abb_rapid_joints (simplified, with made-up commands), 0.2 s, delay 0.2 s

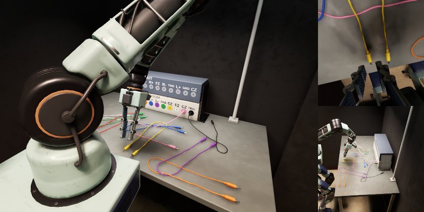R joints 37 51 57 118 -39 59 -127, 353 72 70, -35 5 -94, -15 -99 1, 26. Torso joints 346. Base. Camera -157 -224 444, 88 28 -39, 31 -95 3
MoveAbsJ [37.2,50.7,56.9,117.8,-38.9,59.2,-127.2], v10, fine, tool0;
g_MoveTo 25.8;
Set_torso [345.6];
Set_base [0.0,0.0,0.0];

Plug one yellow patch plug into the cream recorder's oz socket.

MoveAbsJ [34.7,54.8,51.9,117.7,-42.6,53.9,-124.3], v100, fine, tool0;
Set_base [0.1,0.0,0.0];
